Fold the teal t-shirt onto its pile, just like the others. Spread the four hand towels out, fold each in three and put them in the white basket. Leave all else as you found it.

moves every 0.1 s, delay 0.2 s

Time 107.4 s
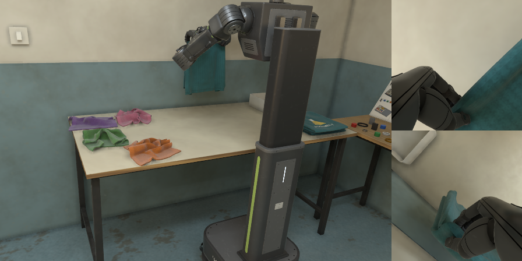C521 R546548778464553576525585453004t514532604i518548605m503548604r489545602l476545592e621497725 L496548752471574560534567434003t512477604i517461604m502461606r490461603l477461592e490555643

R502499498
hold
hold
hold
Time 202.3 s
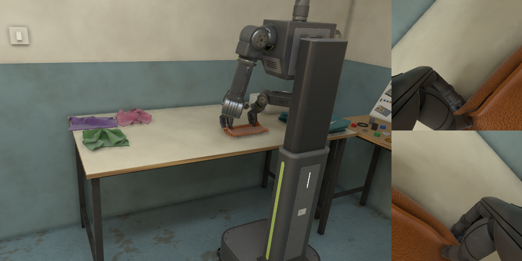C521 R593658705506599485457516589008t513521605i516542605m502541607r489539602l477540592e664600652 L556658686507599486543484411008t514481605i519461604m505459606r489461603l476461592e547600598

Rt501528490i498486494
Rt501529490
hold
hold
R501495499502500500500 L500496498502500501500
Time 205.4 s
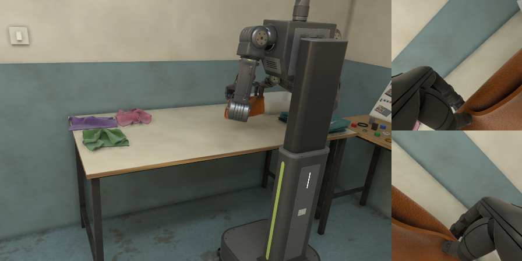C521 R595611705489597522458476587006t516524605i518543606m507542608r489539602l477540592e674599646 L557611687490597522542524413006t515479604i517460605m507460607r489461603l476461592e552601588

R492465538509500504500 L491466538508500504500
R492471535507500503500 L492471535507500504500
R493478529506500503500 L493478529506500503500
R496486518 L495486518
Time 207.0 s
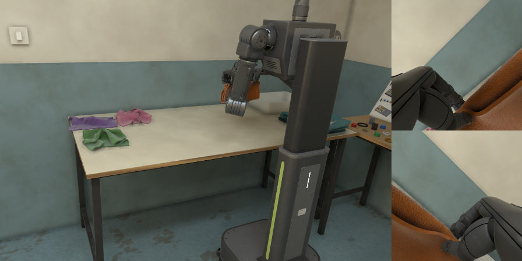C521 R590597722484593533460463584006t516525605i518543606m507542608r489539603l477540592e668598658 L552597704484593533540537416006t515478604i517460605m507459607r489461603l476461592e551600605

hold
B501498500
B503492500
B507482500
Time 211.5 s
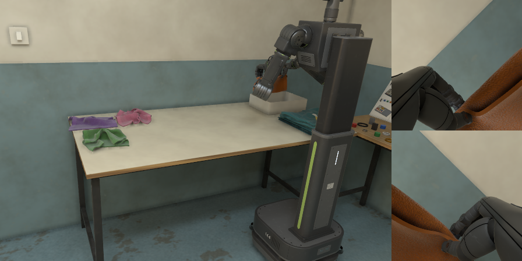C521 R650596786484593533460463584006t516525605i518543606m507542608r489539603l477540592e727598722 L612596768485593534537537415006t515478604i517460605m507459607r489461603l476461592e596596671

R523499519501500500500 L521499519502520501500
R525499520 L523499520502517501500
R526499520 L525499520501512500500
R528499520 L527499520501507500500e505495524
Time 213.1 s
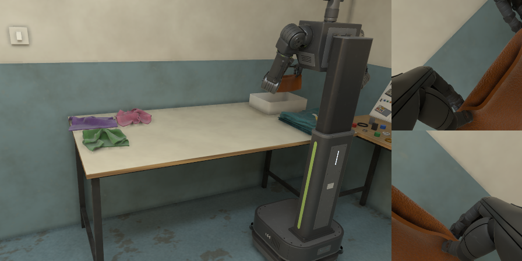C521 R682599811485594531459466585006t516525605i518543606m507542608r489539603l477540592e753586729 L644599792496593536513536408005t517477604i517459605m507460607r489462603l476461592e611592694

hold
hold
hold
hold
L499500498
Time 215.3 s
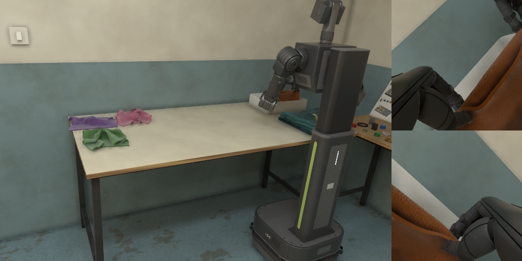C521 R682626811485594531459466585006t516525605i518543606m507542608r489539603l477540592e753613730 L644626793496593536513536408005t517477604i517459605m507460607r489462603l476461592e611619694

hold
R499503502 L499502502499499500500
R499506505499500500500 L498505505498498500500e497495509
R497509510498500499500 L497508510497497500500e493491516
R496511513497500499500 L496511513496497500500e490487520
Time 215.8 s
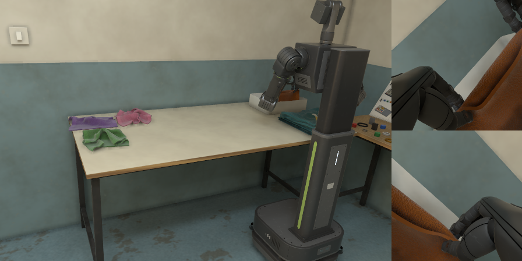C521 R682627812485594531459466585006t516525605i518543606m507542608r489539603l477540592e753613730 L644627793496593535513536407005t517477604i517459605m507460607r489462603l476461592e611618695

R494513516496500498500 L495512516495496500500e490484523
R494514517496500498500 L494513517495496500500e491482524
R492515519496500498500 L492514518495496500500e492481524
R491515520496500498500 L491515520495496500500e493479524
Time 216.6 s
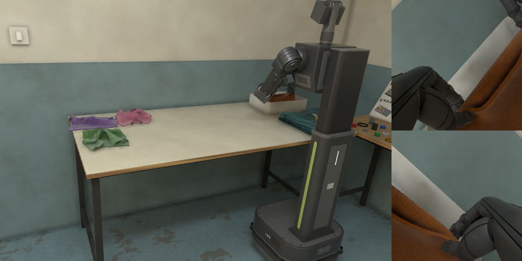C521 R678637823489597522458476587006t516524605i518543606m507542608r489539602l477540592e744613740 L640636805493597524521525405005t516478604i517460605m507460607r489462603l476461592e606607709

R490517518497500498500 L490517518496496499500e503478521
R490517517497500498500 L491517517496496499500e505478520
R491517516497500498500 L491517516496497499500e507479518
R491517515497500498500 L491517515496497499500e510479517
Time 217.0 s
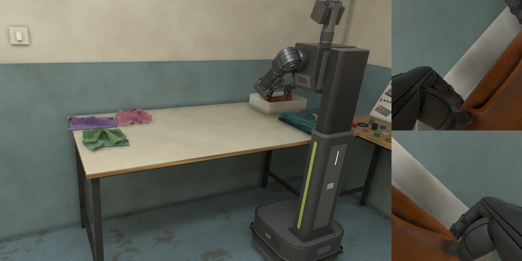C521 R675642830491598518458480588006t516524605i518542606m507542607r489539602l477540592e738612745 L637642811493598519525520405005t516478605i517460605m507460606r489462603l476461592e606601716

R492517514497500499500 L491516514497497499500e513480516
R492516513497500499500 L492516512497497499500e516481515
R494514510498500499500 L493514510498498499500e517483513
R495511507 L495510508498498499500e517486509
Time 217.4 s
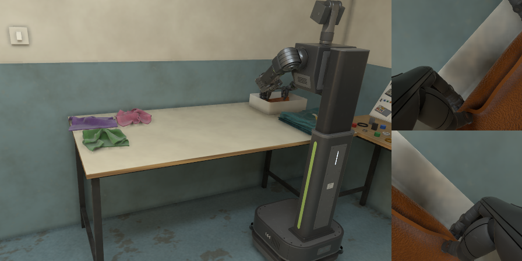C521 R673648835493599514457484589006t516524605i518542605m507542607r489539602l477540592e732611748 L635648816493599514528516405005t516478605i517460605m507460606r489462603l476461592e610594721

R497507504499500499500 L496506504e511491506
R498503501 Le507495504
hold
hold
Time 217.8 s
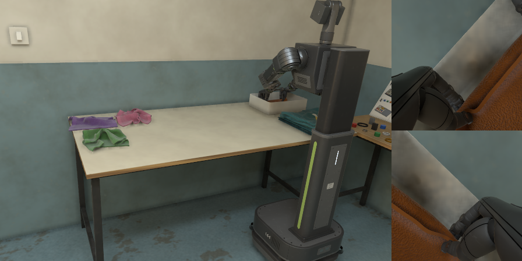C521 R672652837494599513457486589006t516524605i518542605m507542607r489539602l477540592e729611750 L634651819494599512530514406005t516478605i517460605m507460606r489462603l476461592e613591724

hold
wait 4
Rt500524491i498487494m497491495r500501500l499502500 Lt499476493i499512495m497507496r500498500l500498500
Rt498511497i500502500m497501498r500507500l497509502 L499499498500500499500t498489497i501498500m497497498r499491501l498489502
R499500499499500499500t497494499i500518501m498516498r499523501l498522502 L499500499499500499500t497504500i501479502m499478501r498479501l499476501e503494503
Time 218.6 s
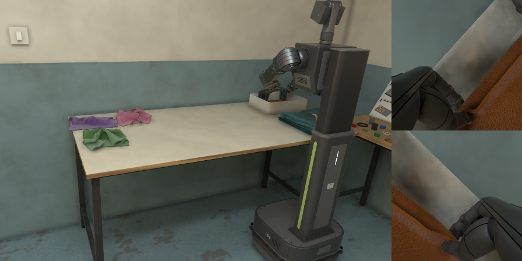C521 R672652837494599512457486589006t516524605i518542605m507542607r489539602l477540592e729611750 L633651819494599512530514406005t516478605i517460605m506460606r489461603l476461592e613591724

R499500500t497487500i497523500m499521499r500525500l501527500 Lt497511500i500474500m500477499r499476500l500475500e503493504
R499500500498500499500t497485499i498520498m498519498r501517500l503520498 L499500499499500499500t497513499i499477498m501482498r501483499
Rt499490500m499513499r501508499 L499500499499500499500t499509500i499488498m500489498
R500500499t500497500i499505499m499506499r501505499 L500500498498500499500t500503500i500496500r501494499l501496499e504494504
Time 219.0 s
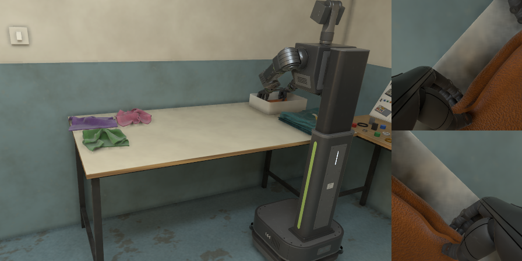C521 R672652837494599512457487589031t513516605i519560606m504559606r489562603l475564593e728610751 L633652819494599511530513405032t513484605i518439606m504439606r488440603l475437593e614589724

R499500498499500499500i500501500m500502500 Lm500498500e505493504
R499500499498500499500 L500499499498500499500
R499500499 L499500499i500501500
hold
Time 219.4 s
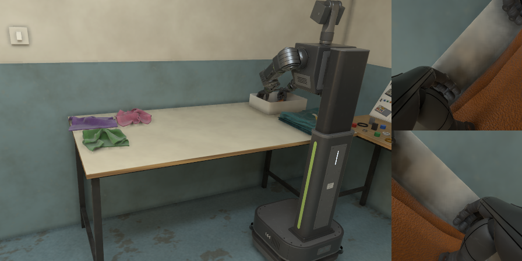C521 R672652837495599510457489590045t513511605i518568605m503568605r490568602l477569592e728610751 L634652819495599510530511405045t513490605i518432605m504432605r489432602l476431592e614588725

R499500499499500499500 L499500498499500499500
hold
hold
R500499499500500500500
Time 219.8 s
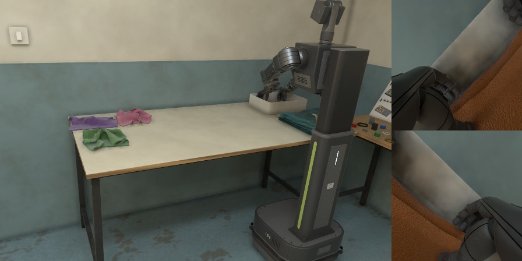C521 R672653837496600508457491590045t513511605i518568605m503568605r490568602l477569592e727610752 L633653819496600508530509405044t513489605i518432605m504433605r489432602l476431592e615587726

hold
hold
hold
hold
hold
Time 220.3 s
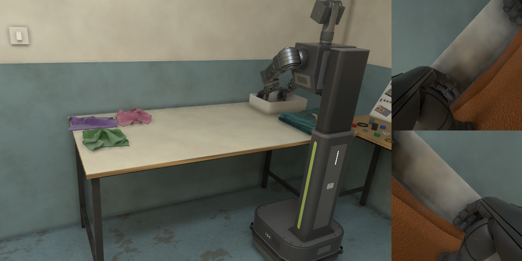C521 R672653837496600508457491590045t513511605i518568605m503568605r490568602l477569592e727610752 L633652819497600508530509405044t513489605i518432605m504433605r489432602l476431592e615587726

R499498498 L499498497
hold
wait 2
L499498498
hold
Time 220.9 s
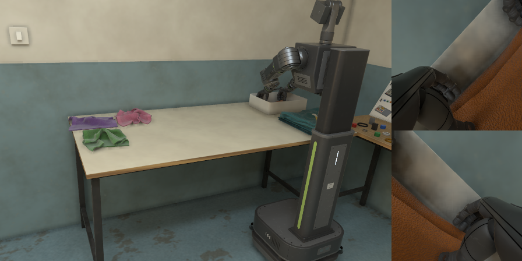C521 R671652837496600508457491590045t513511605i518568605m503568605r490568602l477569592e727610752 L633652819497600508530509405044t513489605i518432605m504433605r489432602l476431592e615587725

hold
R500495498 L499495498
R500491498 L499491498
R500485498501500500500 L499485498501500501500
R500480498 L499480498
R500474498502500501500 L500474497502501501500
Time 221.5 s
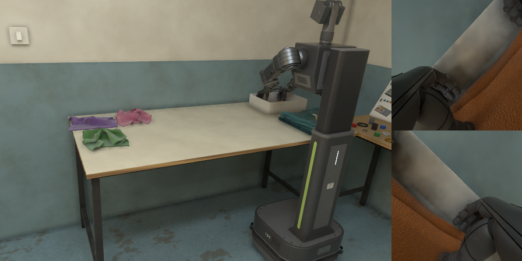C521 R672651837496600508457491590045t513511605i518568605m503568605r490568602l477569592e728609752 L633651819497600508530509405044t513489605i518432605m504433605r489432602l476431592e613587725

R500470497 L500469496502501501500e479489503
R502464492502500501500 L502463492502502501500e472484503
R504458487502500501500 L504459486502503501500e468482502
R507455480503500501500 L506456480502505501500e466484499
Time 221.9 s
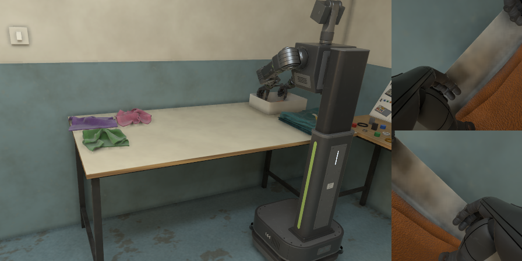C521 R672643837495599510457489590045t513511605i518568605m503568605r490568602l477570592e730608752 L633643818495599510530511405044t513489605i518432605m504433605r489432602l476431592e606584726

R508456475 L508456474501506501500e468486497
R510460468 L509459468500505501500e470488495
R510464463 L511464462499505501500e472488494
R512469454498500499500e536487493 L513468454498504500500e471480496
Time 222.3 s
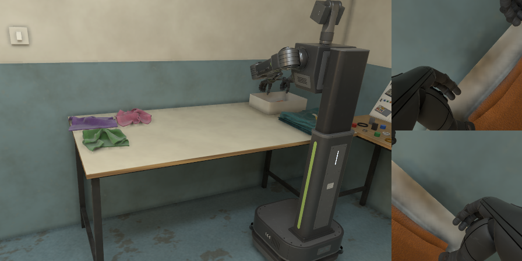C521 R674629831494599513457486589045t513511605i518568605m503568605r490568602l477570592e737608751 L635629813494599512525513404044t513489605i518432605m504433605r489432602l476431592e595580725

R514473447496500499500e547475496 L514473447497504499500e471470498
R513479448496499498500e550467500 L513479448496503499500e475463500
R511486454496499498500e543466501 L510485455496503499500e482464501
R507492469e527475502 L506491470496502499500e490474501
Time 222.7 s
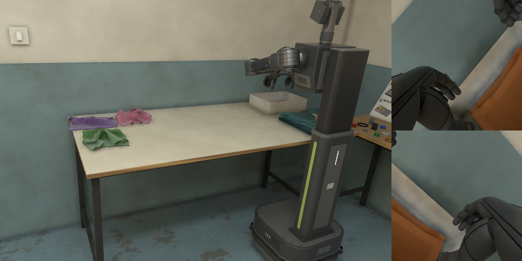C521 R678619817495599512458487590045t513511605i518568605m503568605r490568602l477570592e750602749 L640619798495599512520513403044t513489605i518432605m504433605r489432602l476431592e585572724

R504497483497500499500e514485502 Le496485501
R501499493498500500500
hold
hold
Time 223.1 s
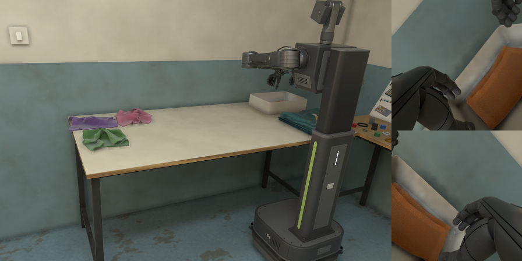C521 R681616808496600509457490590045t513511605i518568605m503568605r490568602l477570592e757596749 L642616789496600508518509402044t513489605i518432605m504433605r489432602l476431592e583565724

hold
L500499498
R499499498t500503500i500497500m500497500r500497500l500497500 L499499497t500497500i500503500m500502500r500503500l500503500
R496499493500499500500t500504500i500498501m500499500r500495500l500496500e501496502 L492499489500499500500i500501500m499500500r500505500l500504500e492490497
R492499486500497500500t500511499i500495500m500497500e504491504 L484499478500498500500t500489499i500505500m500502500e483478493
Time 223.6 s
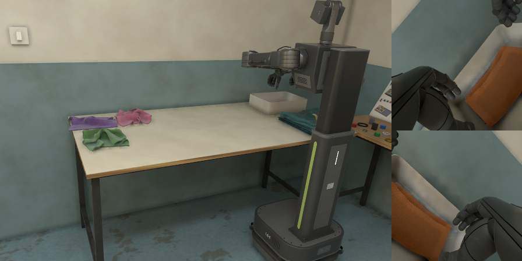C521 R681616807496600508457491590044t513511605i518568605m503568605r490568602l477569592e758595749 L642616789496600508518508402044t513489605i518432605m504433605r489432602l476431592e583565724

R486499476500496500500t500503500i500497500m500497500e506486507 L473499465500498500500t500497500i500503500m500503500e473465488
R481499469500495499500t500507499i500495500m500496500e504484510 L464499455500497500500t500492499i500505500e467457482
R477499466500494499500t500497500i500499500m500499500e501485512 L458500451500497500500t500502500i500501500e466452477
R475499465500493499500e497487513 L455500450500497499500e465458471
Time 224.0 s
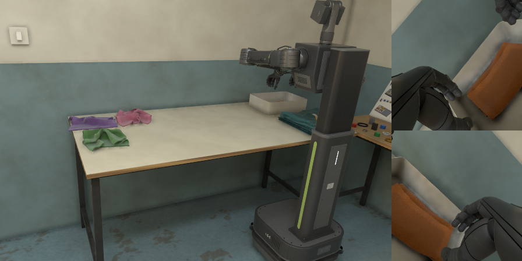C521 R678616803496600508454491588033t513518604i518563605m503564605r490564602l477566592e759592751 L637616782496600508520509402033t513482604i518437605m504435605r489436602l476434592e575556720

R474500465500493500500e493489514 L452500452499497499500e463471465
R473500465500493500500i500501500e489491516 L451500454i500499500e460484459
R471500466500494500500e484493518 L450500456e458492452
R469500466500493500500e479495519 L449501457
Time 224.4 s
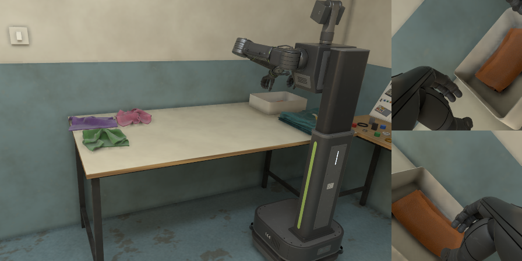C521 R670616792496600508448491585035t513516604i518562605m503563605r490564602l477566592e757588755 L623616767497600509523509403034t513484604i518438605m504436605r489436602l476435592e563545710

R467501467500493499500e475492522 L447502459
R466502466500493499500e471484527 L446503460e463506431
R464503466500493500500e466475532 L445504462
R464505467500494500500e462470534 L446505464e472516421
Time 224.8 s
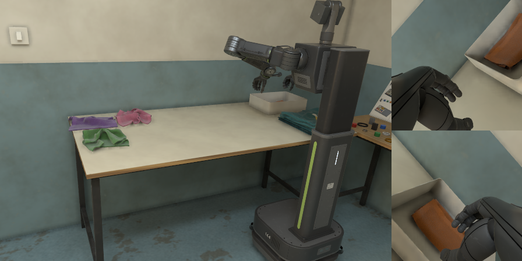C521 R660617781496600508442491581035t513516604i518563605m503564605r490564602l477566592e750585762 L607616753497600508523509403034t513484604i518437605m504436605r489436602l476435592e550545691

R469505473500495500500e463471529 L453505470e481515429
R476504479500496499500e468477522 L462504476e489512443
R486502487e479485513 L476503485
R494501493
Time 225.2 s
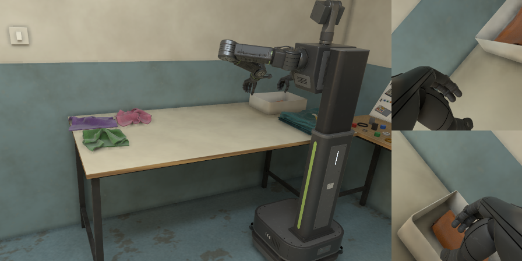C521 R649618771496600509437491577035t513516604i518563605m503564605r490564602l477566592e738577772 L590618742497600508523509403034t513484604i518437605m504436605r489436602l476435592e543549667

hold
hold
hold
hold
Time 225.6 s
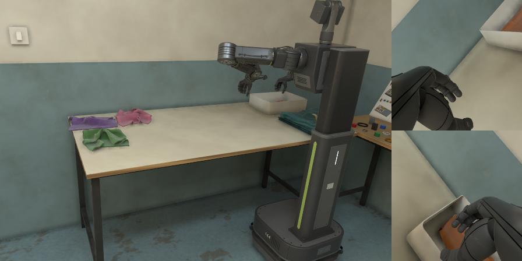C521 R646619769496600508435491576035t513516604i518563605m503564605r490564602l477566592e735575773 L585619739497600508523508403034t513484604i518437605m504436605r489436602l476435592e543550662

hold
hold
L502499501
hold
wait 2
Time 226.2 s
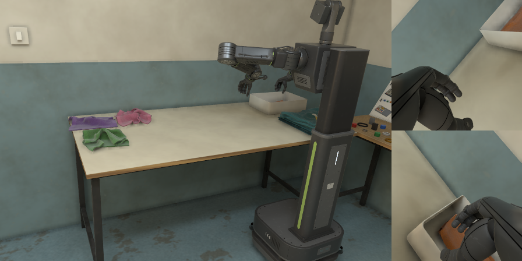C521 R646619769496600508435491576035t513516604i518563605m503564605r490564602l477566592e735575773 L586619740497600508523508403034t513484604i518437605m504436605r489436602l476435592e543550663

hold
B500501500
B500505500
L500500499 B500510500
B500516500
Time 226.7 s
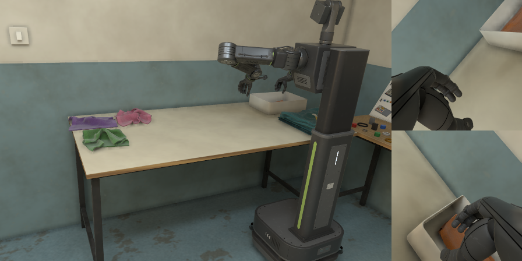C521 R646619769496600508435491576035t513516604i518563605m503564605r490564602l477566592e735575773 L586619740497600508523508403034t513484604i518437605m504436605r489436602l476435592e542550663

B499521500
B499526500
B499531500
B500536500
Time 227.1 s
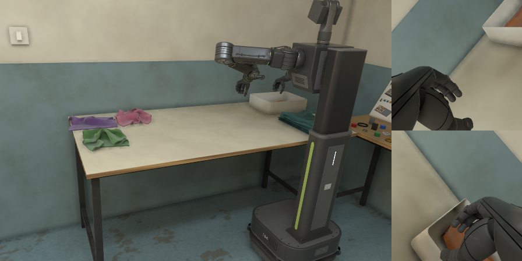C521 R640619766496600508435491576035t513516604i518563605m503564605r490564602l477566592e727575769 L579619737497600508523508403034t513484604i518437605m504436605r489436602l476435592e535550659

B500540500
B499545500
B499549500
B499553500
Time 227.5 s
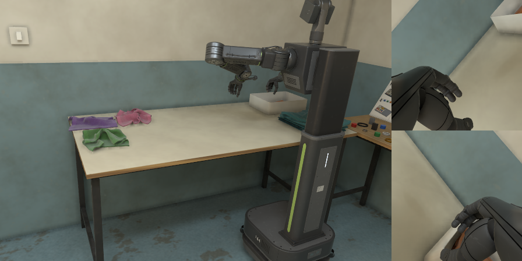C521 R626619759496600508435491576035t513516604i518563605m503564605r490564602l477566592e712575762 L565619730497600508523508403034t513484604i518437605m504436605r489436602l476435592e520550651

B499556500
B499560500
B499562500
B499565501
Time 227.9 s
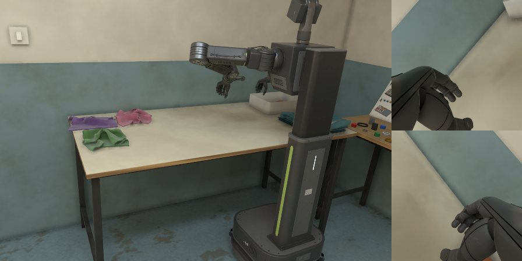C521 R605619748496600508435491576035t513516604i518563605m503564605r490564602l477566592e691575751 L545619719497600508523508403034t513484604i518437605m504436605r489436602l476435592e498550641

B498567501
B499569500
B499571500
B499572500
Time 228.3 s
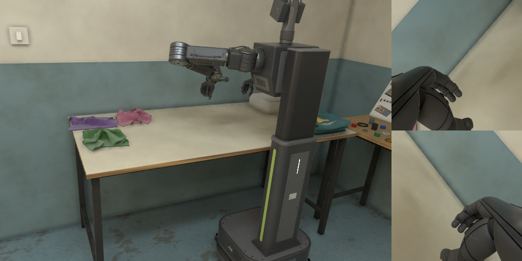C521 R580619736496600508435491576035t513516604i518563605m503564605r490564602l477566592e666575738 L520619707497600508524508403034t513484604i518437605m504436605r489436602l476435592e473550628

B498572500
B499572500
B499572500
B499572500
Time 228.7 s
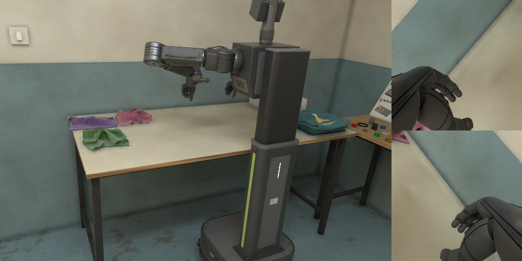C521 R553619722496600508435491576035t513516604i518563605m503564605r490564602l477566592e638575725 L492619693497600508524508403034t513484604i518437605m504436605r489436602l476435592e446550614

B498571500
B498569501
B499567501
B499565500
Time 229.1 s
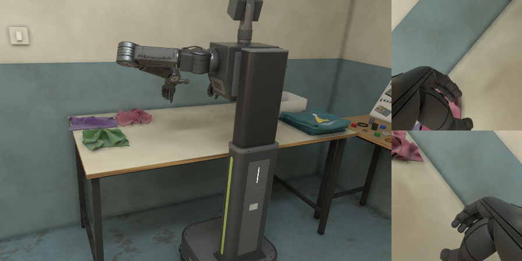C521 R526619708496600508435491576035t513516604i518563605m503564605r490564602l477566592e611575711 L465619679497600508524508403034t513484604i518437605m504436605r489436602l476435592e419550601

B499563500
B499560500
B499557500
B499553500
